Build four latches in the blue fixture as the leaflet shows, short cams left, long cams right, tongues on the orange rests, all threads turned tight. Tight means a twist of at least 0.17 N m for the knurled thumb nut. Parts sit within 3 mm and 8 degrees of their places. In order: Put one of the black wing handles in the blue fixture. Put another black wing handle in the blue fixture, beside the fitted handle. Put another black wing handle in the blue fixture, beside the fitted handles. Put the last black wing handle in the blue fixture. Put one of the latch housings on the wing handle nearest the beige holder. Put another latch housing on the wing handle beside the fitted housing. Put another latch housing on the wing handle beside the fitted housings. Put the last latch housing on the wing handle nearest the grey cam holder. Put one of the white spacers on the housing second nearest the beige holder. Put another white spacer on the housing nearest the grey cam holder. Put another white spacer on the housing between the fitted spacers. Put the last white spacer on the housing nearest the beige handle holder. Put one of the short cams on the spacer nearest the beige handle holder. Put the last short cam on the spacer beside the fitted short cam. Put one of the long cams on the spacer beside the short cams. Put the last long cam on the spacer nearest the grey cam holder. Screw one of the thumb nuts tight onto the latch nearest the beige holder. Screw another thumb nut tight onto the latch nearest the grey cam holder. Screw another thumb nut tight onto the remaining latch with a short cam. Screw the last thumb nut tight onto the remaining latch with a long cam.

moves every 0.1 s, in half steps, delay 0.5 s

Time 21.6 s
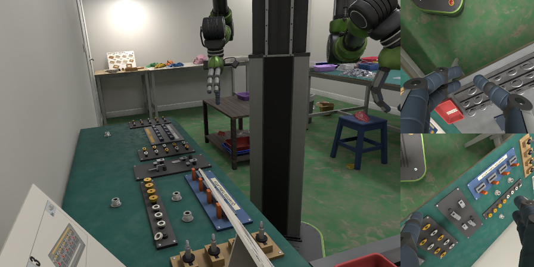C518 R511552517492588454485453413126t500425646i512574647m488574647e527496612 L614547427500600500595500469017t500518646i512484646m488484646e620517512

B501507427
B501507423
B501507419
B501507418
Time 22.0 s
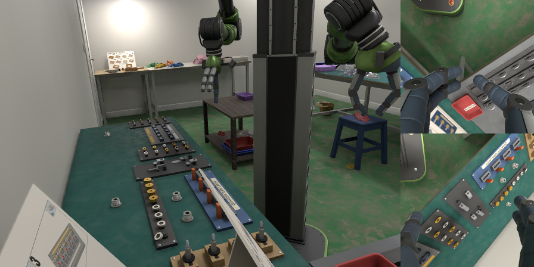C518 R508552526485588455472453416126t500425646i512574647m488574647e536496617 L596547421500600500590500456017t500518646i512484646m488484646e616517505

B502507418
B502507419
B501507422
B501507426
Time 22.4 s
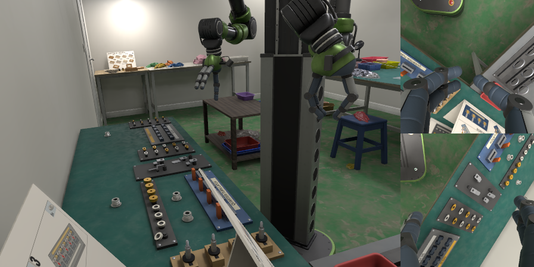C518 R506552540476588460455453424126t500425646i512574647m488574647e553496623 L569547419500600500578500437017t500518646i512484646m488484646e606517496

B501506431
B501505437
B501505445
B501504453
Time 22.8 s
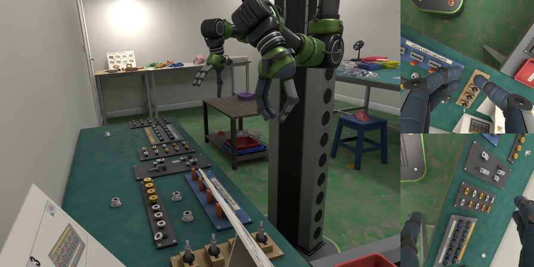C518 R507552556467588467438453438126t500425646i512574647m488574647e573496625 L539547423500600500560500420017t500518646i512484646m488484646e594517489

B500503462
B500502472
B500502482
hold
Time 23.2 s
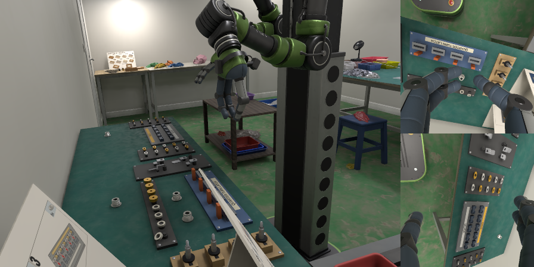C518 R511552569461588474427453451126t500425646i512574647m488574647e589496623 L516547432500600500543500410017t500518646i512484646m488484646e582517486

hold
hold
hold
hold
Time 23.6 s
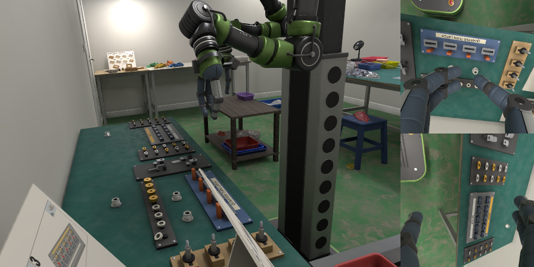C518 R513552575458588478422453459126t500425646i512574647m488574647e599496620 L504547438500600500534500406017t500518646i512484646m488484646e575517485

R501506502e500506500 L501506502e500506500
R502520499e500520500 L503520501e500520500
R502536499e500536500 L502536499e500538500
R502552499e500548500 L502552499e500548500
R500562500e500552500 L500562500e503552501
R501560502e500552500 L500560500e503552501
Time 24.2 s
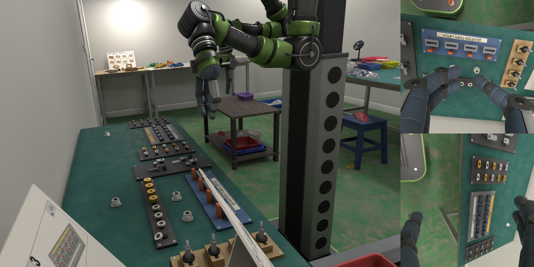C518 R514552575458588479422453460126t500425646i512574647m488574647e600496620 L504547439500600500533500406017t500518646i512484646m488484646e575517485

R501558502e500552500 L500558500e503552501
R503552501e500552500 L500552500e500552500
R502552499e500552500 L503552501e500552500
R502550499e500552500 L503548501e500552500
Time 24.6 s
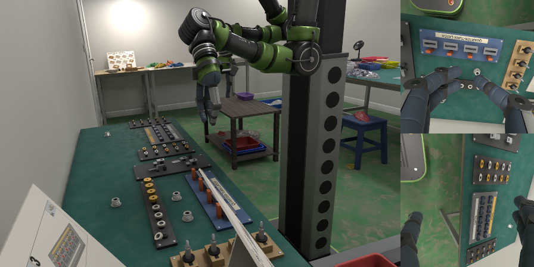C518 R514558575458588478422453460126t500425646i512574647m488574647e600501620 L504552438500600500533500406017t500518646i512484646m488484646e575522485

R500550500e500552500 L503548501e500552500
R500550500e500552500 L500548500e500552500
R501544502e500552500 L500544500e497552499
R503534501e500548500 L500534500e495548498
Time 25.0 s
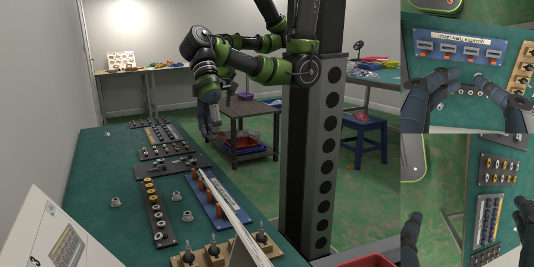C518 R514568575458588479422453459126t500425646i512574647m488574647e600509620 L504562438500600500533500406017t500518646i512484646m488484646e575531485

hold
hold
hold
R500502500
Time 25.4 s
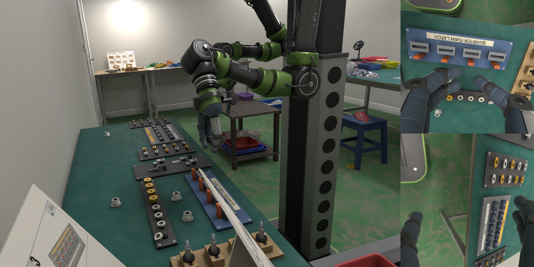C518 R514577575458588478422453460126t500425646i512574647m488574647e600518620 L504571439500600500533500406017t500518646i512484646m488484646e575540485

hold
hold
hold
E509500
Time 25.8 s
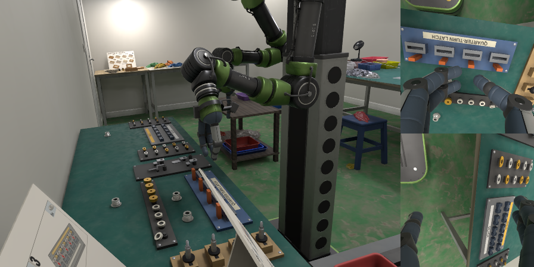C518 R514581575458588479422453460126t500425646i512574647m488574647e600524620 L503575438500600500533500406017t500518646i512484646m488484646e574546485

E532499
E565498
E599496
E625496
E638495
E637495
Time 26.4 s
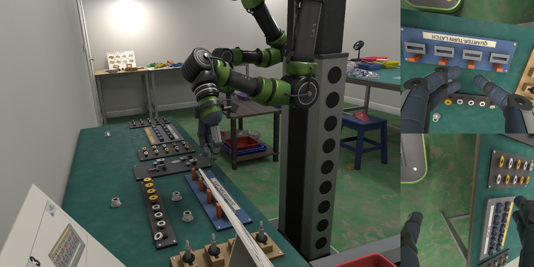C518 R514581575458588479422453460126t500425646i512574647m488574647e600524620 L504575439500600500533500406017t500518646i512484646m488484646e575546485

E622496
L502500501 E594497
E557498
hold
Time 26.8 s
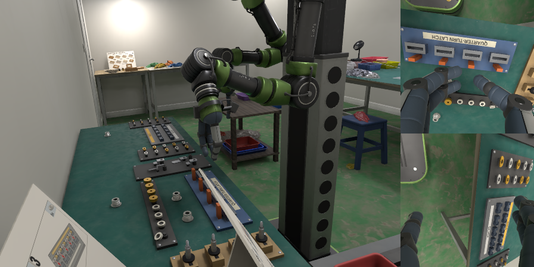C518 R514581575458588479422453460126t500425646i512574647m488574647e600525620 L504575439500600500533500406017t500518646i512484646m488484646e575546485

hold
hold
hold
hold
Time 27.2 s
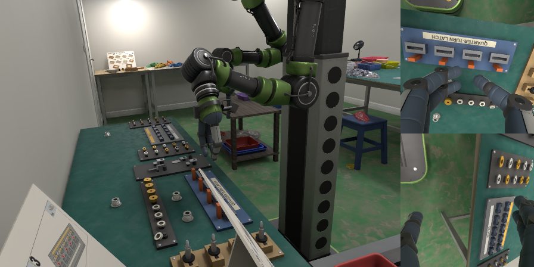C518 R514581575458588479422453460126t500425646i512574647m488574647e600525620 L504575439500600500533500406017t500518646i512484646m488484646e575546485

hold
L504504481500502500500t500499500
L509510460500504500500t500496498i500502499m500502499
L514520427500508500500t500499500i500501500m500501500
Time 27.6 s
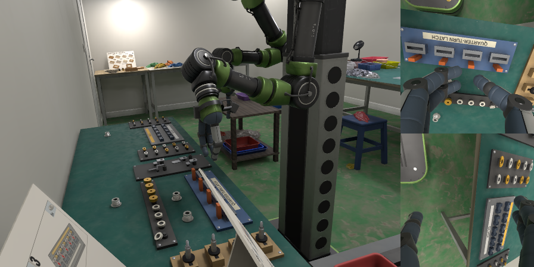C518 R514581575458588479422453460126t500425646i512574647m488574647e600524620 L504575439500600500533500406017t500518646i512484646m488484646e575546485

L519526403500510500500
L522530388500512500500
L524530382500512500500
L523530380497512500500
L523530380497512500500
L525532381497512500500
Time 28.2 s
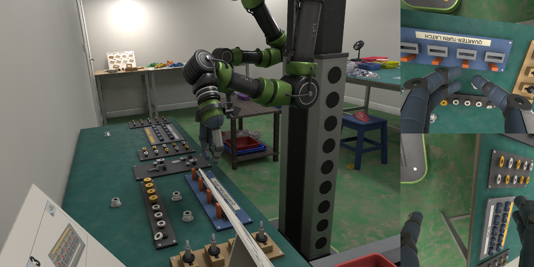C518 R514581575458588478422453460126t500425646i512574647m488574647e600524620 L505577433500600500531500405014t500515645i512485646m488485646e574546484

L525530381499512502500
L523528387499512502500
L521526397497512500500
L516520421497510500500
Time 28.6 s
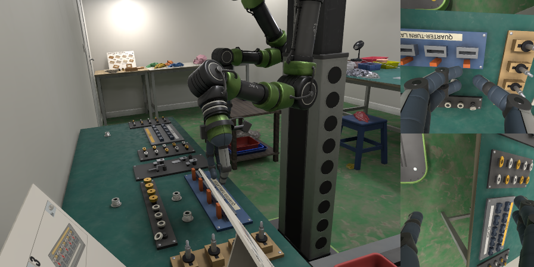C518 R514581575458588479422453460126t500425646i512574647m488574647e600524620 L508582413500600501524501403015t500517646i512485646m488485646e572545480

L512514445
L508506471
hold
hold
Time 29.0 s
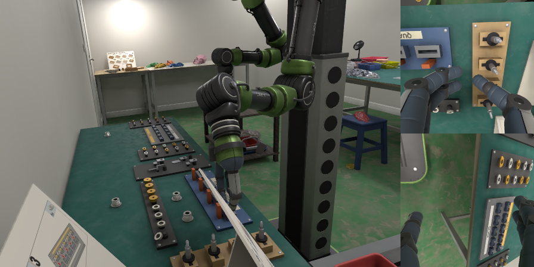C518 R514581575458588479422453460126t500425646i512574647m488574647e600524620 L512587393500600501518501402015t500517646i512485646m488485646e568544472

hold
hold
hold
hold
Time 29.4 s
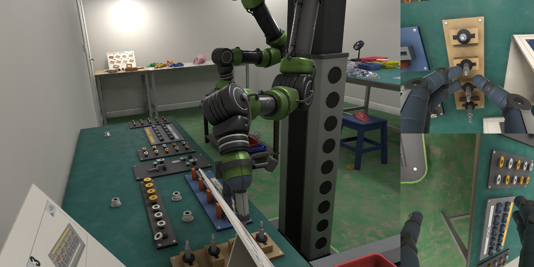C518 R514581575458588479422453459126t500425646i512574647m488574647e600524620 L514591382500600501513501401015t500517646i512485646m488485646e566542466

L500498503
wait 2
L500508503500502500500
L503520502501504498500
L503532502
L503536502
L502534501
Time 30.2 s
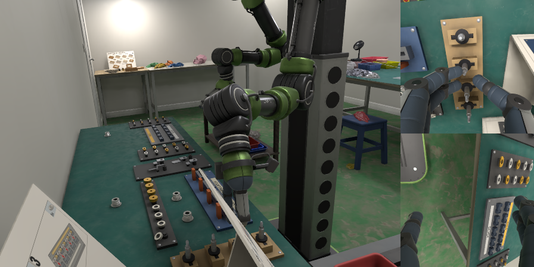C518 R514581575458588479422453459126t500425646i512574647m488574647e600525620 L514590382500600500513500401015t500517646i512485646m488485646e566542466

L500528503
L502518501
hold
L502502501
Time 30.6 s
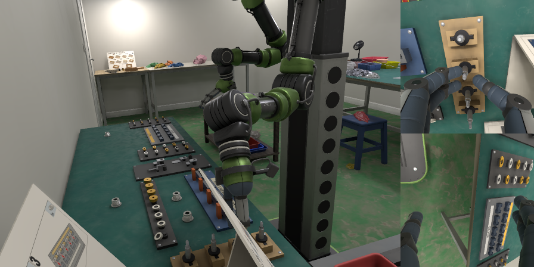C518 R514581575458588479422453459126t500425646i512574647m488574647e600525620 L514595382501600501511500401015t500517646i512485646m488485646e566542467

hold
hold
Lt500495500i500504500m500504500
hold
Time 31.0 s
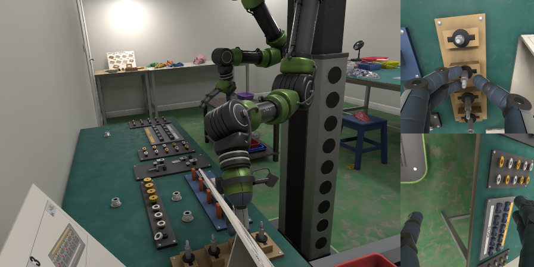C518 R514581575458588479422453459126t500425646i512574647m488574647e600524620 L515599382501600501511501401015t500517646i512485646m488485646e566542467

Lt500495500i500504500m500504500
Lt500495500i500504500m500504500
Lt500495500i500504500m500504500
Lt500495500i500504500m500504500
Lt500499500i500505500m500505500
Li500505500m500505500
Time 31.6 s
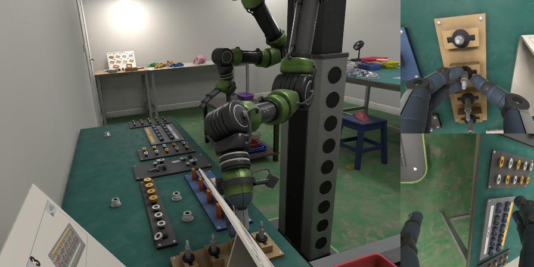C518 R514581575458588479422453459126t500425646i512574647m488574647e600525620 L515599382501600501512500401009t500513646i512487646m488487646e566542467

Lt500496498i500501499m500502499
hold
Li500500499
hold
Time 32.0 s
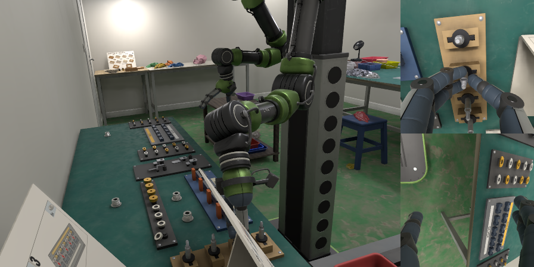C518 R514581575458588479422453459126t500425646i512574647m488574647e600524620 L515599382501600501511500401001t500509646i512491647m488490647e566542467

hold
hold
hold
hold
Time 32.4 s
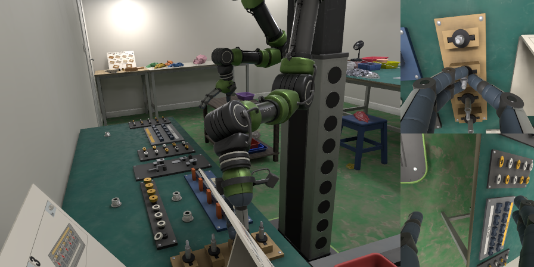C518 R514581575458588479422453459126t500425646i512574647m488574647e600525620 L515599382501600501511500401000t500508646i512492647m488492647e566542467

L502486501
L500464503
L497440518
L491424545
L484424579502500501500
L478438609
L475460627
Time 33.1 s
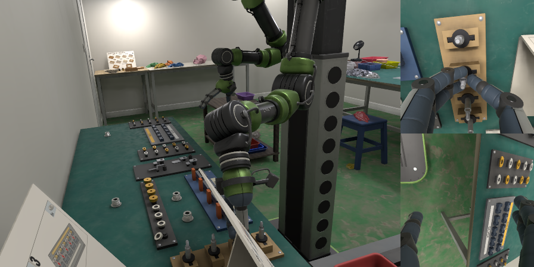C518 R514581575458588479422453459126t500425646i512574647m488574647e600525620 L515599382501600501511500401000t500508645i512492647m488491647e566542467

L473478637
L471490639
L471498639503498500500
L471500639
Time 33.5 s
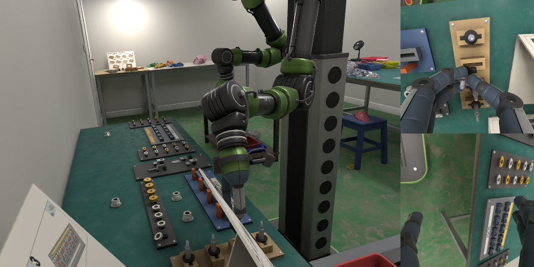C518 R514581575458588479422453459126t500425646i512574647m488574647e600525620 L513588388500600500512500401000t500508645i512491647m488491647e567543470

L470500640
L470500640
L470500640
L470502640
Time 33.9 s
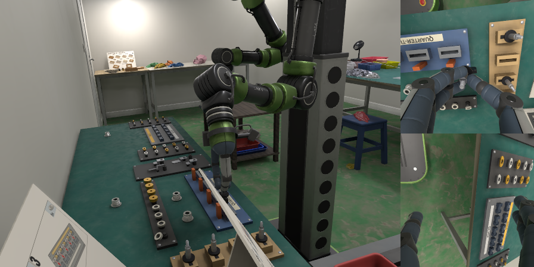C518 R514581575458588479422453460126t500425646i512574647m488574647e600525620 L508583410500600500511500401000t500508645i512491647m488491647e572545479

L470502640
L471508636504500501500
L474518628
L478528604
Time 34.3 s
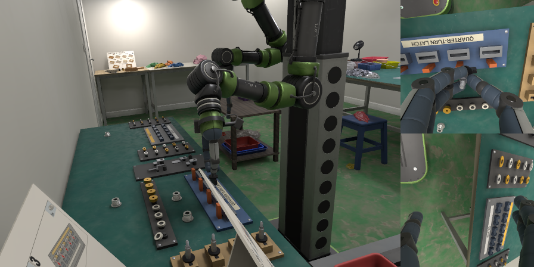C518 R514581575458588479422453459126t500425646i512574647m488574647e600525620 L503582433500600501512501401000t500508645i512491647m488491647e577546485

L485534570
L492530539
hold
L499508504
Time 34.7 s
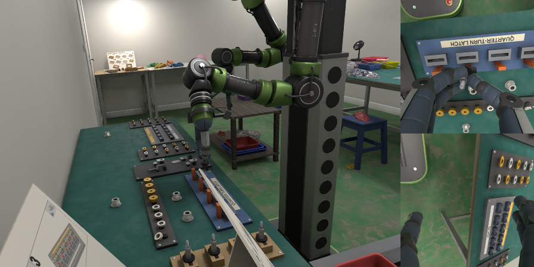C518 R514581575458588479422453460126t500425646i512574647m488574647e600525620 L498583456500600501512501401000t500507645i512491647m488491647e579546487

hold
hold
hold
hold
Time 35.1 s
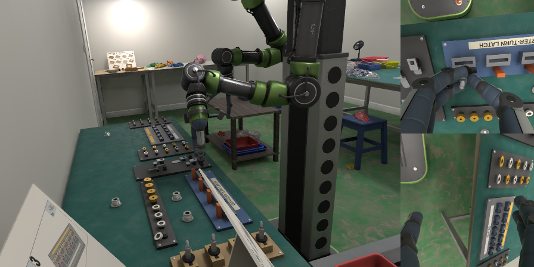C518 R514581575458588479422453460126t500425646i512574647m488574647e600525620 L495588471500600502512502401000t500507645i512491647m488491647e578546488

hold
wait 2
L501502498502500501500
L502506497504498501500
L502510497506498502500
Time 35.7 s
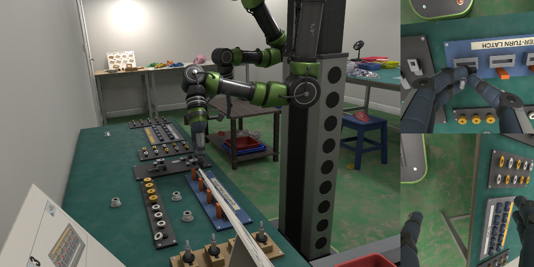C518 R514581575458588479422453460126t500425646i512574647m488574647e600524620 L495589471500600503512503401000t500507645i512491647m488491647e578546488

L504512498506500502500
L503512500506500502500
L503512500
L500512500
L501514498
L501514498
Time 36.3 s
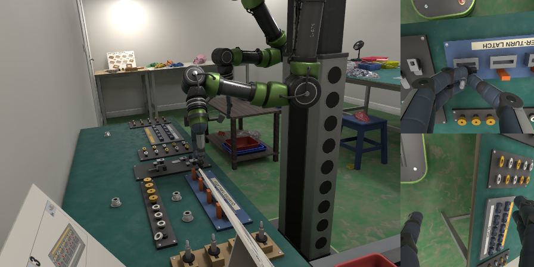C518 R514581575458588479422453460126t500425646i512574647m488574647e600524620 L495590471499600505513506401000t500507645i512491647m488491647e579546488

L503514500
L502512501
L502512501
L500512500
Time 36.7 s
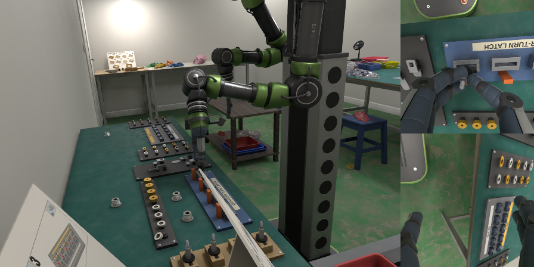C518 R514581575458588479422453460126t500425646i512574647m488574647e600524620 L495592471499600507513507401000t500507645i512491647m488491647e579546488

L500514500
L500514500
L502512501
L503512500
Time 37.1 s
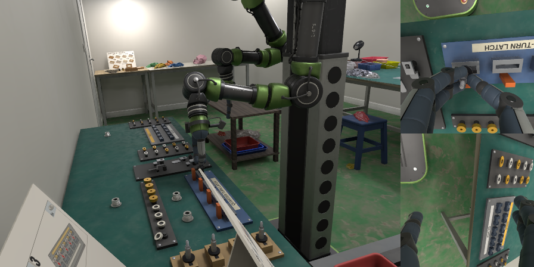C518 R514581575458588479422453460126t500425646i512574647m488574647e600525620 L495595471499600507513507401000t500507645i512491647m488491647e579546488

L503512500
L500510500
hold
hold
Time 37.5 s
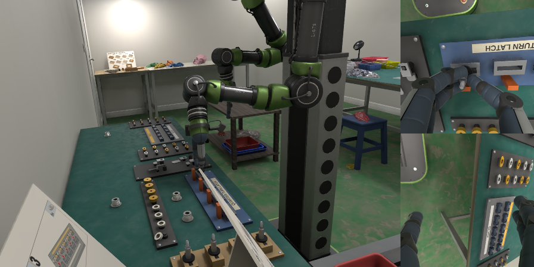C518 R514581575458588479422453460126t500425646i512574647m488574647e600525620 L495597471499600507513507401000t500507645i512492647m488491647e579546488

hold
Lt500499499i500501499m500501499
Lt500503500i500498500m500498500
Lt500508500i500494500m500495500
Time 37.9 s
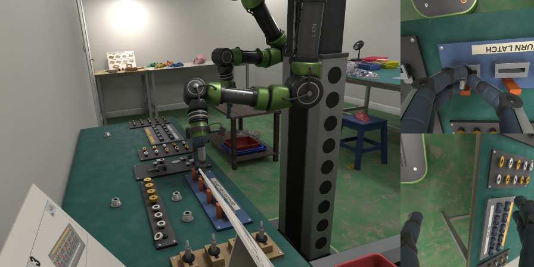C518 R514581575458588479422453460126t500425646i512574647m488574647e600525620 L495599471499600507513507401000t500507645i512492647m488491647e580546488

Lt500509500i500493500m500494500
Li500493500m500494500
Li500496500m500497500
Li500499500
hold
L503488500
L503468500
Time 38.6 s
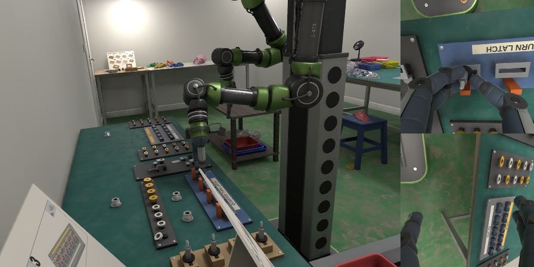C518 R514581575458588479422453460126t500425646i512574647m488574647e600525620 L495600471499600507513507401009t500513645i512487646m488487647e580546488

L501442496
L500420490
L499408470
L498406440498500499500
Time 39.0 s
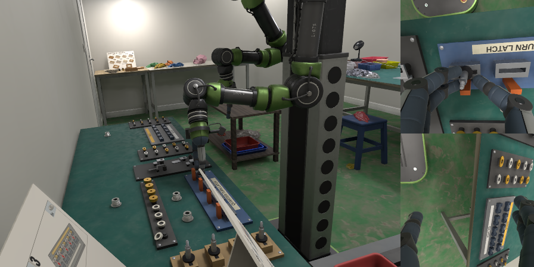C518 R514581575458588479422453460126t500425646i512574647m488574647e600525620 L495599471499600507513507401016t500517645i512484646m488484647e580546488

L494418411
L492432389497500500500
L492452375496500499500
L492468368
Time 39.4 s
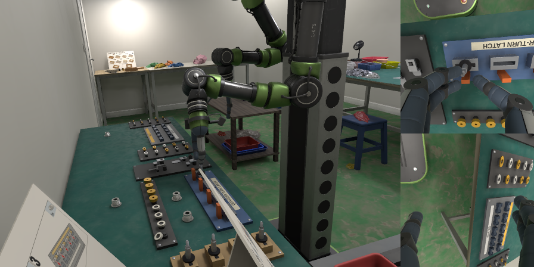C518 R514581575458588479422453460126t500425646i512574647m488574647e600524620 L495587469498600507513507401016t500517645i512484646m488484647e578546487

L492482365496500499500
L492492365496500499500
L490496364
L490498364496500499500
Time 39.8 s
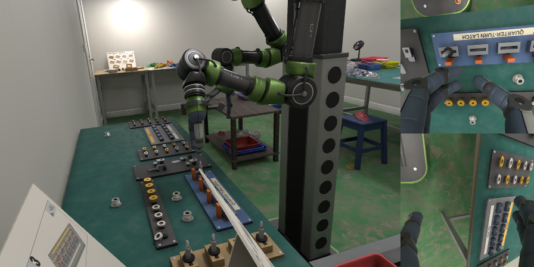C518 R514581575458588478422453460126t500425646i512574647m488574647e600524620 L494576455498600507513507401016t500517645i512484646m488484647e574546486

L490500364496500499500
L492500365
L492504365494500501500
L492510365494500501500
